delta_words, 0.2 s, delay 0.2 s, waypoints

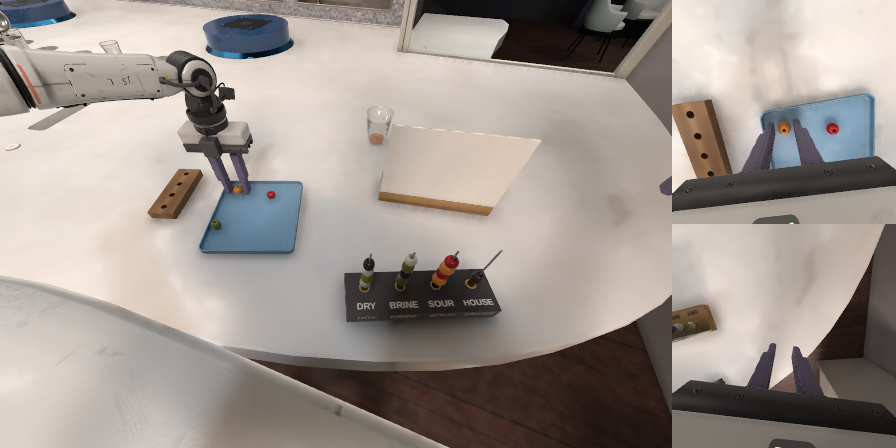R 552 266 287, 0 100 0, 83 0 -55, 30. L -246 423 464, 0 100 0, 100 0 -4, 34. Base. Head 20 51. Camera 443, 0 77 63, 100 0 0

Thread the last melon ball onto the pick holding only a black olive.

R right 0 L right 0 tipaway 0 close 17 B500500500
